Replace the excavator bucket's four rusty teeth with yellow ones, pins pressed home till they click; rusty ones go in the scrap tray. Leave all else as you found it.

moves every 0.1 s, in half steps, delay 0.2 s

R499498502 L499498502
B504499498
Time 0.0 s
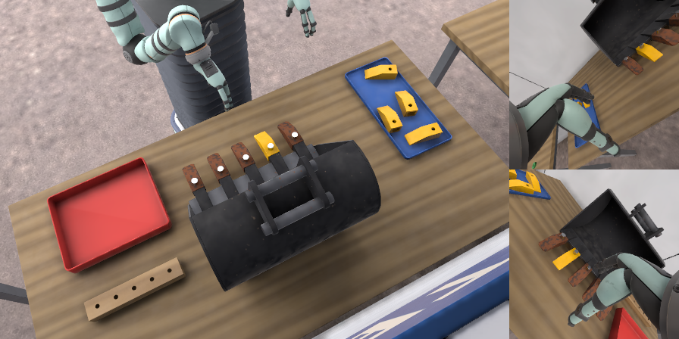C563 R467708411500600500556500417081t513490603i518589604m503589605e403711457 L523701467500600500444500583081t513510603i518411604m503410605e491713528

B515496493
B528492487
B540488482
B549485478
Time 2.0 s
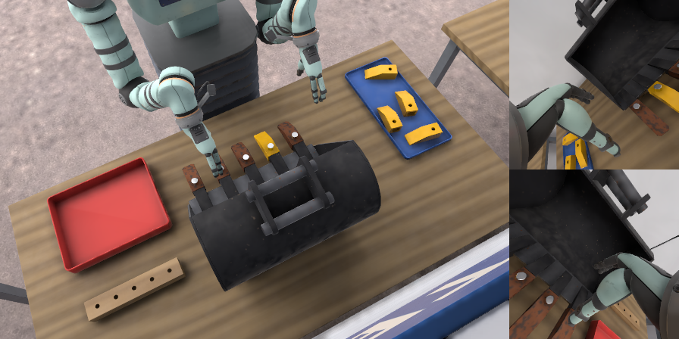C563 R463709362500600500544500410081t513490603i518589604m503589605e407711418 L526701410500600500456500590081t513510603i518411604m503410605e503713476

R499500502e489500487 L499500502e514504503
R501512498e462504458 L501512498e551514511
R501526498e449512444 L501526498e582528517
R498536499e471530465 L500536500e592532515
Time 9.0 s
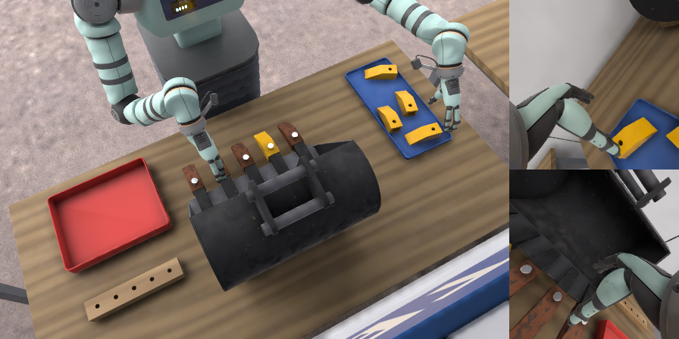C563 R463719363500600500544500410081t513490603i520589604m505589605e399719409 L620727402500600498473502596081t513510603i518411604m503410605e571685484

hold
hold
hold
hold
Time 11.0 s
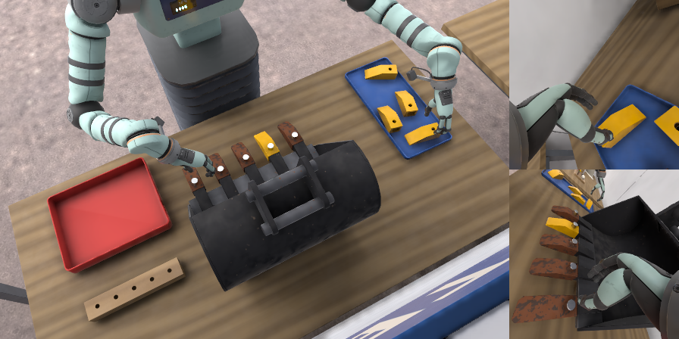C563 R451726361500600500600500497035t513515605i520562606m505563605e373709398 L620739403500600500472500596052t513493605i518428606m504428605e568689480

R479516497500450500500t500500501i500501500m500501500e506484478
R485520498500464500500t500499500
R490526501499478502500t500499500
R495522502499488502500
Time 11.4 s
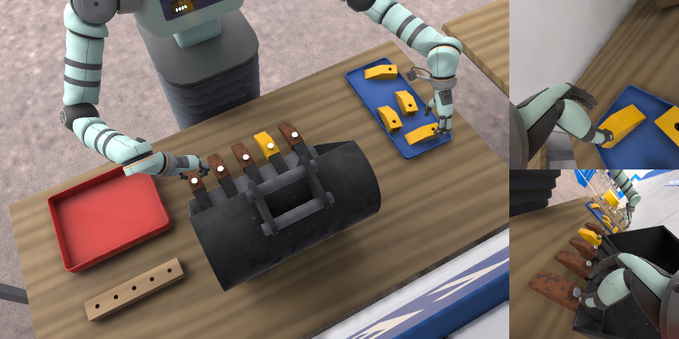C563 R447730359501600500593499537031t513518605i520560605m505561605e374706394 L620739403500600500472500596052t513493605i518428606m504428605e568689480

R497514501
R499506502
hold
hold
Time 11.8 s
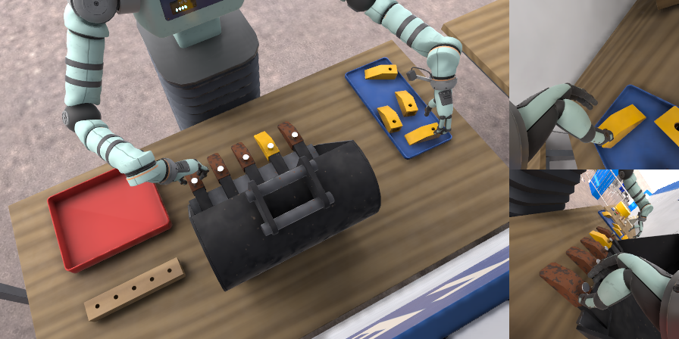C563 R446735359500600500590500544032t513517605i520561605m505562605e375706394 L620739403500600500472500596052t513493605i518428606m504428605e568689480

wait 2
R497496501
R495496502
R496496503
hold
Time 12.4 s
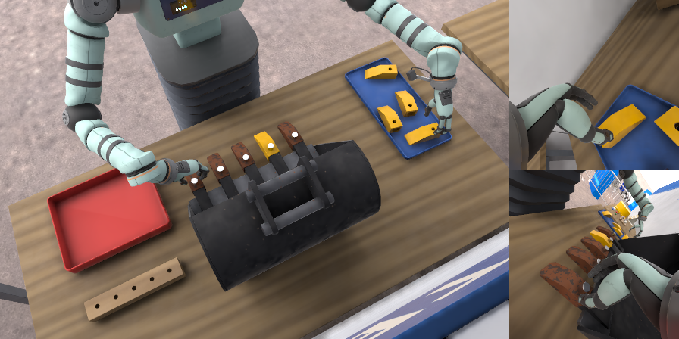C563 R446735359500600500590500544032t513517605i520561605m505562605e374706394 L620739403500600500472500596052t513493605i518428606m504428605e568689480

hold
R500504500t500504500i500498500m500498500
R502512501t500506500i500495500m500496500
R502514501m500496500
R502512501t500505500i500495500m500496500
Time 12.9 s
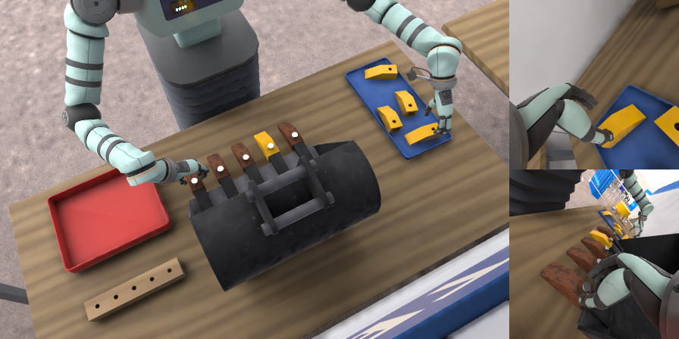C563 R446736359500600500590500544029t513519605i520560605m505561605e375707395 L620739403500600500472500596052t513493605i518428606m504428605e568689480

R500506500t500505500i500495500m500496500
R499502502i500495500m500496500
Rt500505500i500495500m500496500
Rt500501500i500495500m500496500
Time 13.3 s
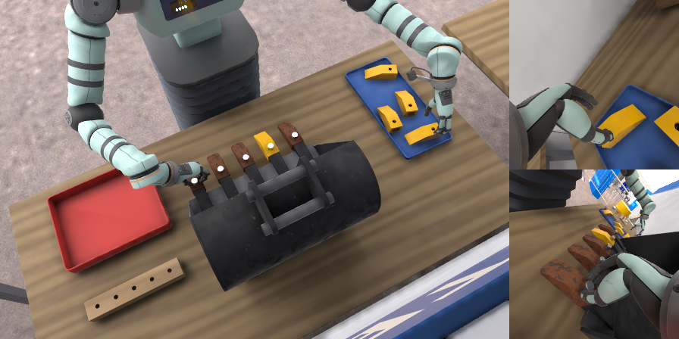C563 R447738359500600500590500544017t513525605i520554605m505556605e376708396 L620739403500600500472500596052t513493605i518428606m504428605e568689480

Ri500499500m500496500
Rt500500499i500500499m500496500
Rt500503499i500499499m500499500
Rt501513496i499493498m500497498
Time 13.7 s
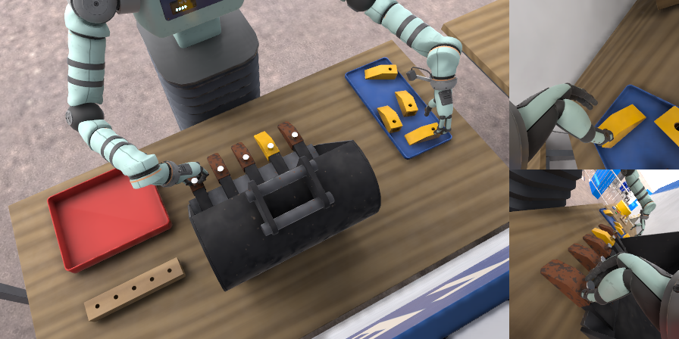C563 R447738359500600500590500544014t513525605i520551606m505551605e376708396 L620739403500600500472500596052t513493605i518428606m504428605e568689480

R497496501t502521493i498489497m500493496
R497494501t502522492i498489497m499492496
R499490502
R499484502t502521492i497488496m499491496
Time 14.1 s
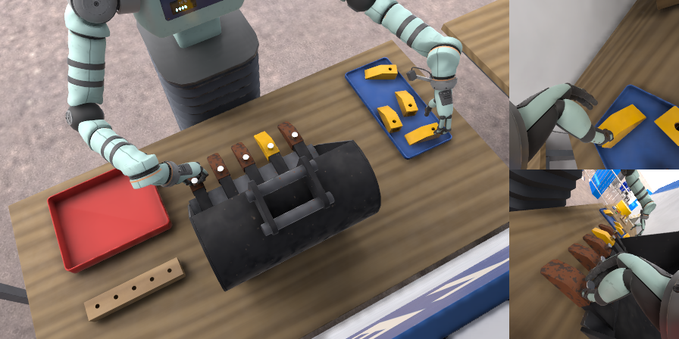C563 R447738359500600500590500544010t513528604i520550605m506551605e376708396 L620739403500600500472500596052t513493605i518428606m504428605e568689480

R499478502t503523490i497486494m500490495
R499474502t504525488i497485493m500488494
R499476502t504526488i497484493
R499480502
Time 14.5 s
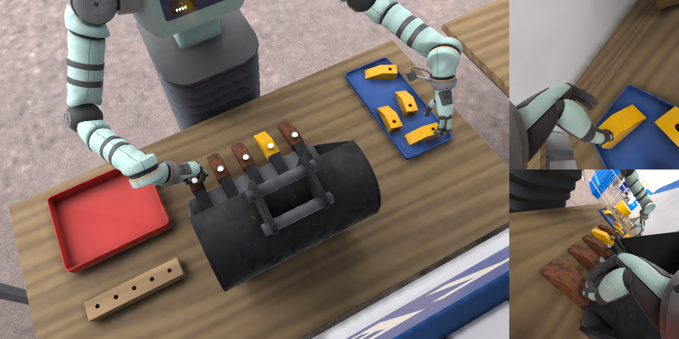C563 R447737359500600500590500544009t512529604i521550606m504551605e375707395 L620739402500600500472500596052t513493605i518428606m504428605e568689481

R499476502
Re505502498 L498498503
hold
hold
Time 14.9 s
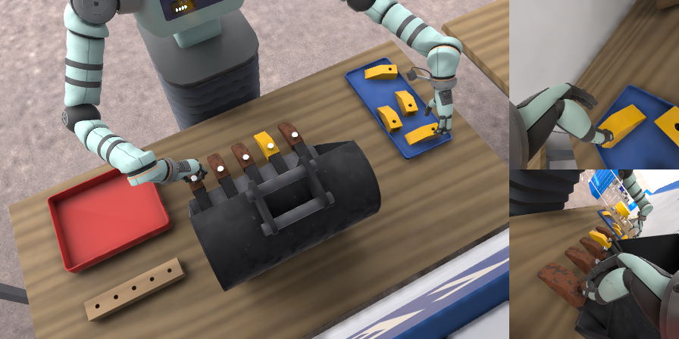C563 R447733359500600499590500544009t512529604i521550605m504551605e375706394 L620739403500600500472500596052t513493605i518428606m504428605e568689481

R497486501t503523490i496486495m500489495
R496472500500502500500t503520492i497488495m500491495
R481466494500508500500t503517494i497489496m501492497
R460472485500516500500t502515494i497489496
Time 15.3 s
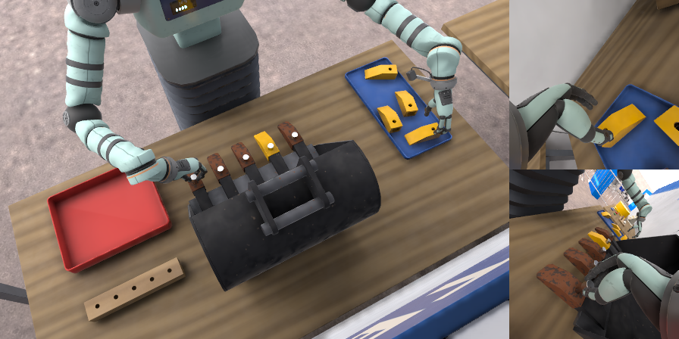C563 R447731359500600500590500544009t512529604i521551606m504551605e374705393 L620740403500600500472500596052t513493605i518428606m504428605e568689481

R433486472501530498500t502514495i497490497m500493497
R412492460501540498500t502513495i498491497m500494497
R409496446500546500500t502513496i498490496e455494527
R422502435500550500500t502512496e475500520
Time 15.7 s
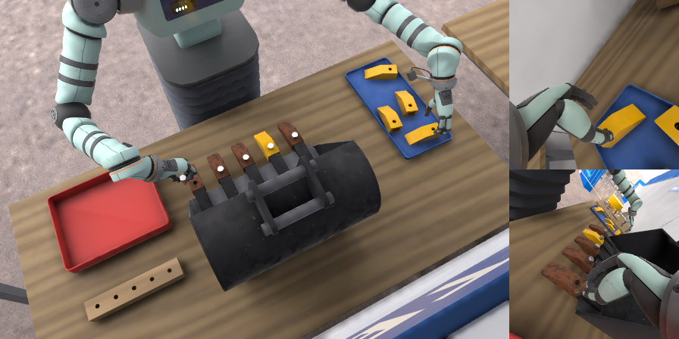C563 R436726354500600500596500527010t513529604i520551606m505551605e364702396 L620740403500600500472500596052t513493605i518428606m504428605e568689481

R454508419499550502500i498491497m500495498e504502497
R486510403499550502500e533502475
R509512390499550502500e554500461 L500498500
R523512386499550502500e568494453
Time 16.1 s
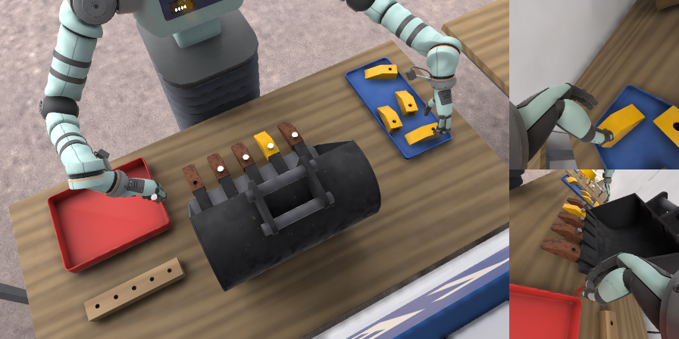C563 R423728337500600500599500490010t513528604i520550606m505550605e364702395 L620739403500600500472500596052t513493605i518428606m504428605e568689480

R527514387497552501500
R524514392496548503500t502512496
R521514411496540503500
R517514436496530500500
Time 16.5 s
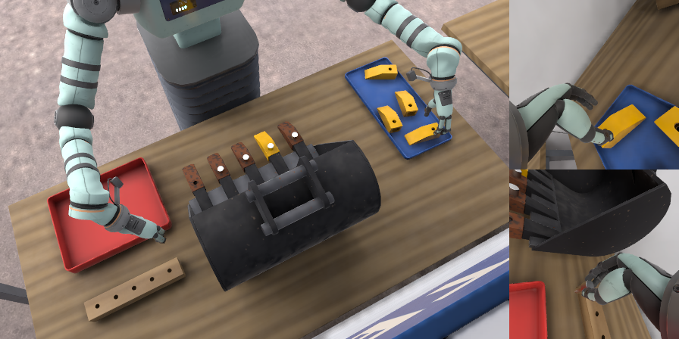C563 R427732312500600502588500453010t513528604i520551606m505550605e379699384 L620740402500600500472500596052t513493605i518428606m504428605e568689481

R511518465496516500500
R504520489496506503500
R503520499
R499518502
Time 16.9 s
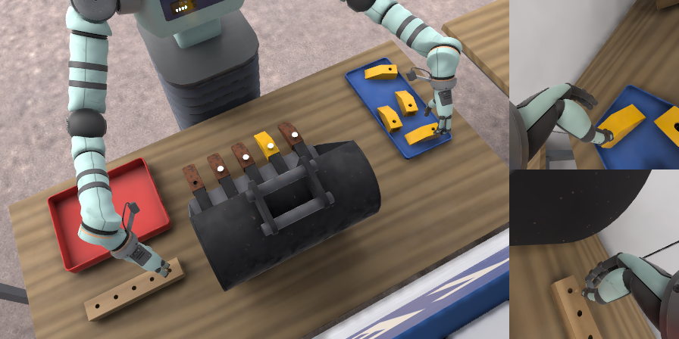C563 R430736300500600501578500438010t513528604i520551606m505550605e386696381 L620740403500600500472500596052t513493605i518428606m504428605e568689481

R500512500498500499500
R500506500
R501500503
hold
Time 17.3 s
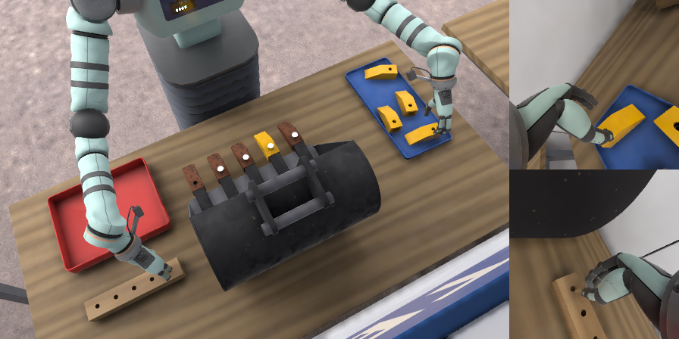C563 R430740299500600500578500437010t513528604i520551606m505550605e387697381 L620740403500600500472500596052t513493605i518428606m504428605e568689481

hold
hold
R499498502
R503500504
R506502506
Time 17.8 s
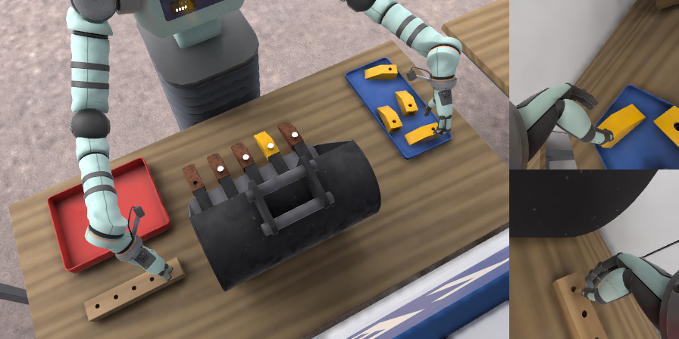C563 R430741299500600500578500437010t513528604i520550606m505550605e387697381 L620740403500600500472500596052t513493605i518428606m504428605e568689481

R504504505
R501504503
R501506503
R499504502
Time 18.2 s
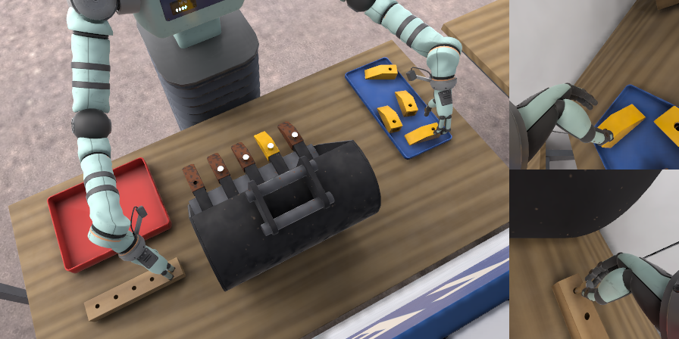C563 R431742300500600500578500437010t513528604i520550606m505550605e387698381 L620740403500600500472500596052t513493605i518428606m504428605e568689481

hold
hold
R498504503
R498512503
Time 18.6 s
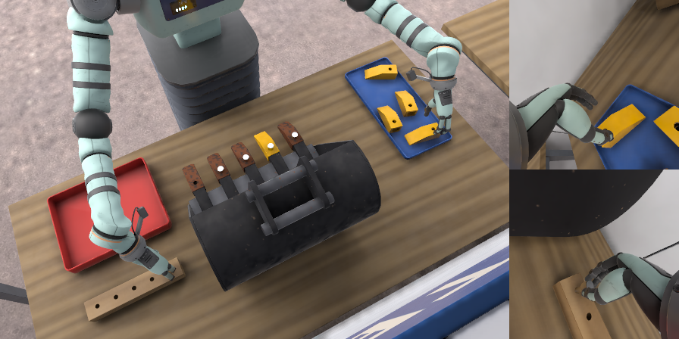C563 R431743300500600500578500437010t513528604i520551606m505550605e388698381 L620740403500600500472500596052t513493605i518428606m504428605e568689481

R499516502
R499518502
R499514502t501511497m500496498
R499508502
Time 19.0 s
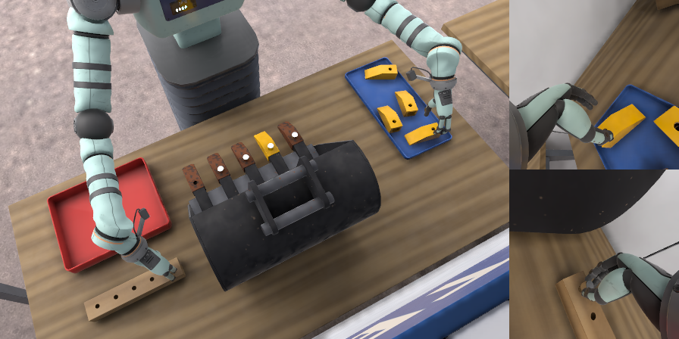C563 R431747300500600500578500437010t513528604i520550606m505550605e388698382 L620740403500600500472500596052t513493605i518428606m504428605e568689481

hold
hold
hold
Rt500506498i499496498m500498499 L499518502
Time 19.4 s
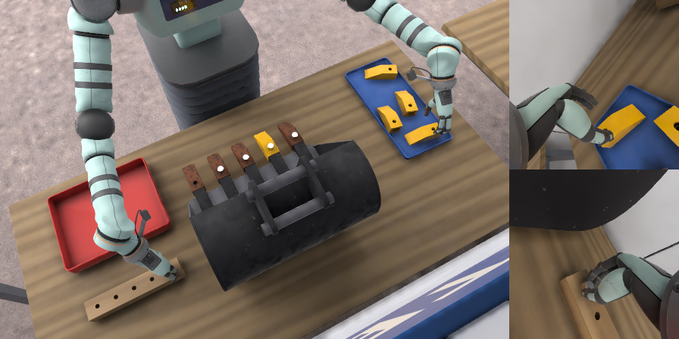C563 R431748300500600500578500437011t513527605i520550606m506550604e389698382 L620740403500600500472500596052t513493605i518428606m504428605e568689481

Rt500501500i500501500m500500501 L499540502
R497494501t500499500m500501500 L499552502500502500500
R499484502t500498500i500501500m500502500 L499556502t500498500i500502500m500503500
R498466503t500498500i500502500m500502500 L499544502t500496500i500504500m500505500
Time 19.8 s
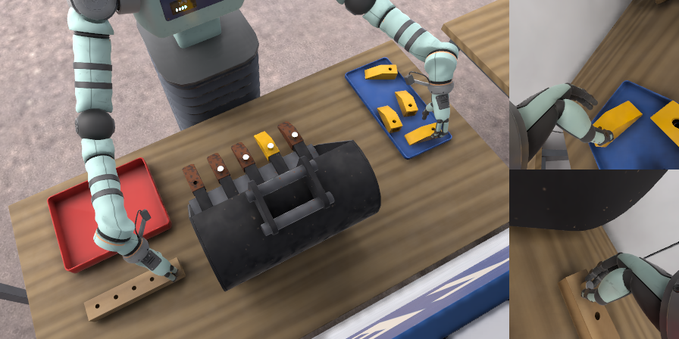C563 R431748300500600500578500437013t513526605i521552606m506551605e389698382 L620748403499600500473500596052t513493605i518428606m504428605e566691477

R496448507500498500500t500498500i500503500m500503500 L498528503t500496500m500505500
R491444529500488500500t500493500i500509500m500508500 L498512503t500496500i500504500m500505500
R485448558501476498500t500488500i500513500m500514500 L496502503t500496500i500505500m500505500
R476460587501464498500t500484499i499516499m500517500 Lt500496500i500505500m500505500
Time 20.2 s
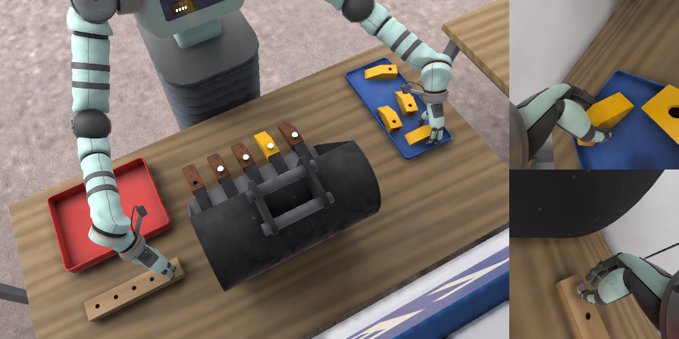C563 R431739303499600500580500441021t513522605i521556606m506555605e384699383 L620756403499600500473500596044t513489605i518432606m504433605e564692473

R470472610503454499500m500512500 Lt500496500i500506500m500505500
R468478622503448499500t500493500i500506500e434518552 L499496502t500496500i500506500m500505500
R471482626503446499500e437512552 Lt500499500i500501500m500501500
R485484620503444499500e447502541 Lt500492499i500505499m500503499
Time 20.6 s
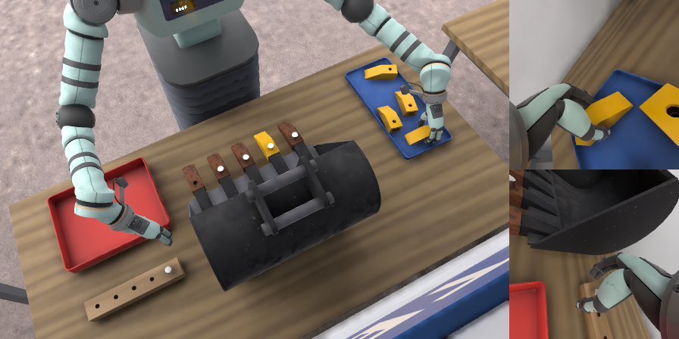C563 R425732325500600499595500469051t513507604i520571605m506571605e369703394 L620756403500600500473500596036t513486605i518438606m504438606e564692473

R505488613503444499500e464498528 Lt501484497i500510498m500505498
R539494602504444500500e493502508 Lt502479495i500514496m500507497
R571502590504446500500 L499494502
R584510575503450499500 L499484502t501479495i499515496m500509498
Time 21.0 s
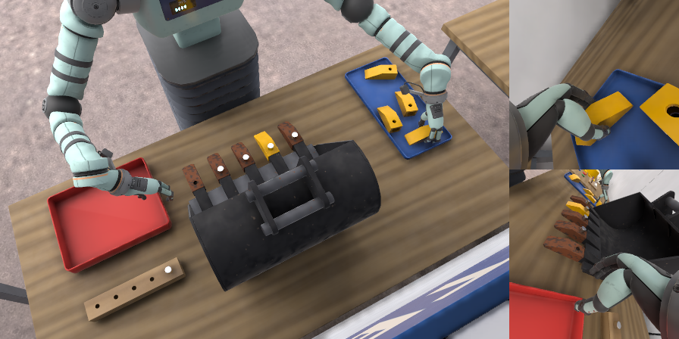C563 R427730350500600499599501511053t513506605i520571605m506572605e361704401 L620756403500600500473500596033t513484604i518439606m504438605e564692473

R579520563503456499500 L499468502
R555536545503470499500e547522499 L496444503
R527550525501484498500e540528515 L486424504500504500500
R508550514501492498500e525524521 L462424511500516500500
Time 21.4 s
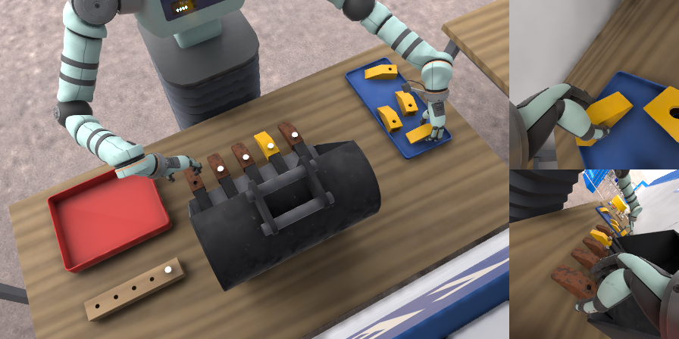C563 R443736363499600500591501541053t513506605i520571605m506572605e370708398 L620750403500600500473500596033t513484605i517439605m503439606e566692477

R499542506t500502500i500498500m500497500 L434436516499530502500
R497526501t500504500i500496500m500495500 L407456523499546502500
R497512501i500495500 L385470529500558500500
Rt500504500i500495500m500495500 L374476532499562502500
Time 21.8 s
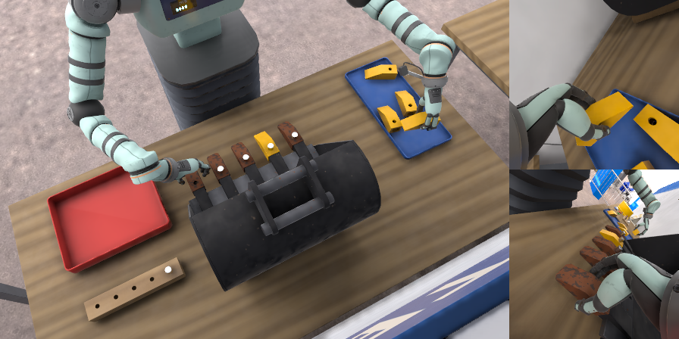C563 R445745365500600500590500544049t513508605i520570606m506569605e374711402 L607738406500600500495500600033t512484605i517439605m503439606e568691490

Rt500504500i500495500m500495500 L371478533501562503500
Rt500504500i500495500m500495500 L372478531501562503500
Rt500504500i500494500m500495500 L372478531501564503500e499498522
Rt500504500i500494500m500495500 L371476533501564503500e501496514
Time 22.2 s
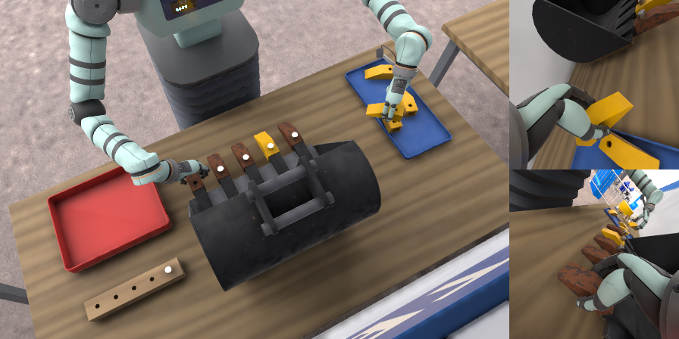C563 R445746365500600500590500544038t513513605i520563606m506563605e374712402 L580735413501600500540499591033t512484605i517439605m503439606e568690502

Rt500502500i500499500m500501500 L372476531501562503500
Rt500508499i499496499m500497499 L373478530501560503500
Rt501516497i499492498m499493498 L372480524501556503500
R495498504t501521495i498489497m499490497 L373484506501542503500
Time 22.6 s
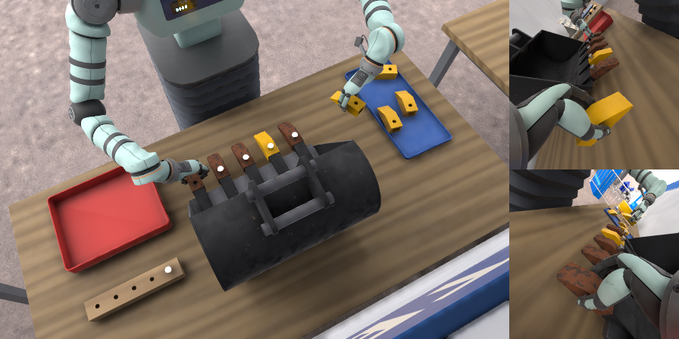C563 R445746365500600500590500544035t513514605i521562606m506562605e374712402 L552731420501600500578499563033t512484605i517439605m503439606e568688505

R492498509 L374486487501528503500
R486496524t502521495i499487498m500489497 L377490470501514503500
R480496539 L378494456
R473494552t504521495 L378494452
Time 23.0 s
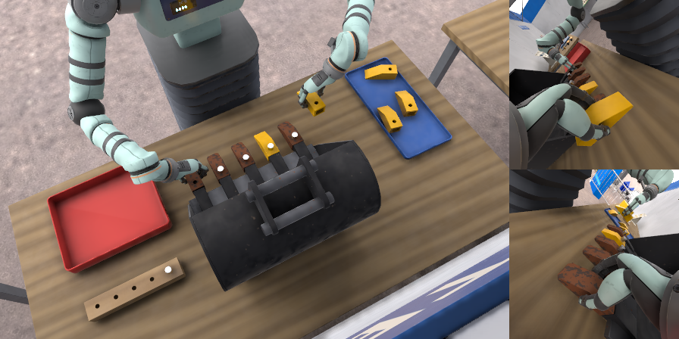C563 R443746367500600500590500544033t511516605i520561605m505561605e372712404 L525730417501600501590499544033t512485605i517440605m503439606e567693494

R471488559e466506540 L376494451
R475470553 L378494452
R479452537 L380494453
R473440508 L381494451
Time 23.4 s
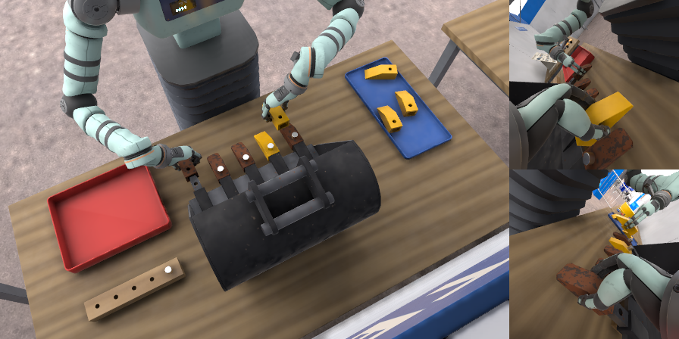C563 R438743379500600500590500544033t513515605i521560606m506561605e364713412 L498730406500600501590499544033t512485605i517440605m503439606e557701474

R461444476 L379496450
R443468443e474468476 L377496449
R428492420 L379494450
R419500411 L380494453e419484420
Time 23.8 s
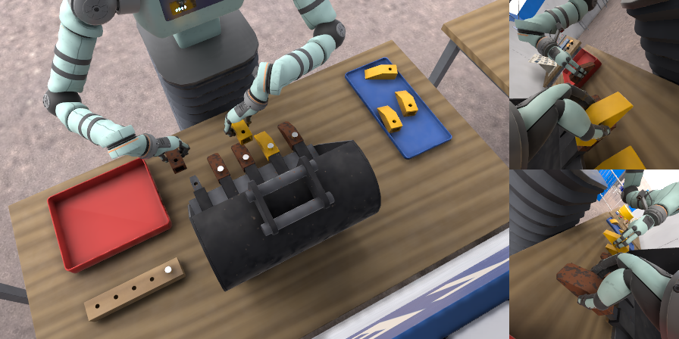C563 R429734374500600500590500544033t513515605i521560606m506561605e356706408 L472731394500600502590499544033t512485605i517440605m503439606e540705454

R414504408 L381496454e431460415
R415504406 L391500457e432456425
R420504406 L409508462e433462444
R423508413 L440524473e445484471
